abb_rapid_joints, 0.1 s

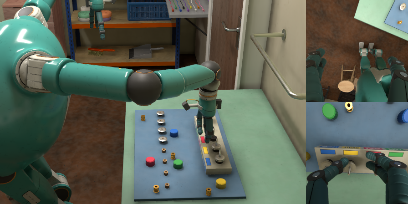R joints 97 73 -82 85 -84 79 136, 557 -332 90, 0 -1 -100, 21 98 -1, 36, tips 0 -27 145, 12 26 146, -12 26 147. L joints 126 86 -69 130 -55 97 -14, 323 207 313, 0 0 -100, 0 -100 0, 126, tips 0 75 145, 12 -74 147, -12 -74 147. Torso joints 430. Base. Camera -6 -1393 880, 29 82 -49, 94 -33 0
T_ROB_R: MoveAbsJ [96.9,72.6,-81.7,84.8,-83.5,78.6,135.5], vmax, fine, tool0;
T_ROB_R: g_MoveTo 35.7;
T_ROB_R: Set_thumb [0.0,-26.6,145.3];
T_ROB_R: Set_index [11.5,26.0,146.5];
T_ROB_R: Set_middle [-11.5,26.4,146.5];
T_ROB_L: MoveAbsJ [126.4,86.4,-68.8,130.4,-54.9,97.4,-14.3], vmax, fine, tool0;
T_ROB_L: g_MoveTo 126.1;
T_ROB_L: Set_thumb [0.0,75.1,145.4];
T_ROB_L: Set_index [11.5,-74.1,146.5];
T_ROB_L: Set_middle [-11.5,-74.1,146.5];
Set_torso [430.2];
Set_base [0.0,0.0,0.0];

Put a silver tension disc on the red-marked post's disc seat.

T_ROB_R: MoveAbsJ [96.8,74.1,-81.5,95.8,-85.2,78.0,139.1], vmax, fine, tool0;
T_ROB_R: g_MoveTo 37.0;
T_ROB_R: Set_thumb [0.0,-27.9,145.7];
T_ROB_R: Set_index [11.5,26.7,146.9];
T_ROB_R: Set_middle [-11.5,26.7,146.8];
